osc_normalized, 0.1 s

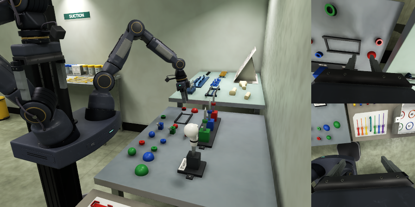R 271 -329 1159, 0 0 -100, 0 -100 0, 110. L 428 500 889, 19 1 -98, -4 100 0, 40. Base. Camera 769 -735 1294, -38 87 -31, 92 39 -4

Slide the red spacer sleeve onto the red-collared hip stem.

[0.000, 0.000, 0.000, 0.000, 0.000, 0.000, -1.00, -0.042, 0.099, -0.035, -0.003, 0.082, -0.017, 0.27, 0.000, 0.000, 0.000]
